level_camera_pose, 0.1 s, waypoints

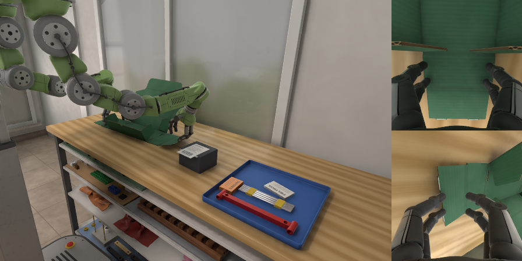R -75 452 1125, -37 89 26, -73 -46 51, 37, tips 18 -28 147, 18 25 147, -18 26 147, -18 -31 148. L -459 487 1398, 19 97 -13, -58 0 -82, 110, tips 19 63 146, 18 -64 146, -18 -63 146, -18 64 146. Base. Camera 508, 1 36 93, 100 -3 0
R481613531463589526427454551037t500500500i500500500m500500500r500500500 L385622600519597487442500418110t500500500i500500500m500500500r500500500 B500500500

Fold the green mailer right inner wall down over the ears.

R475607535461588527428453551033t500504499i500498500m500497500r500511498 L385623599521597486442501418110i500499500m500498500r500495501
